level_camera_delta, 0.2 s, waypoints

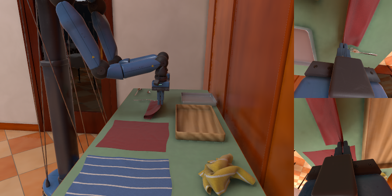R 73 373 1146, -1 100 0, 99 1 -13, 8. L 100 374 1388, 0 100 0, -99 0 13, 2. Base. Camera 468, 0 29 96, 100 1 0

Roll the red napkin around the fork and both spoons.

R542540494500500499501 L539541495499501500501 B500500500
